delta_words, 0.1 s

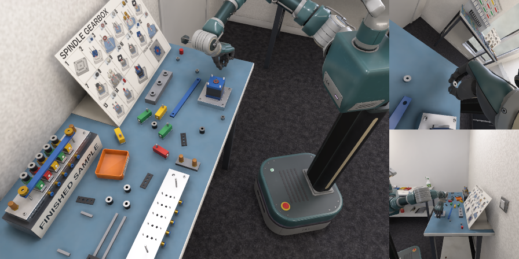R 113 848 992, 18 98 -1, 52 -9 85, 7, tips 15 36 124, 24 57 125, 6 60 125, -10 42 58, -22 41 52. Base. Camera 915, 0 79 61, 100 0 0

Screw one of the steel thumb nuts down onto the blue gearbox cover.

R right 5 down 26 away 10 ccw 6 tipright 1 close 7t500506498i500498500m500497499r500500500l500500500
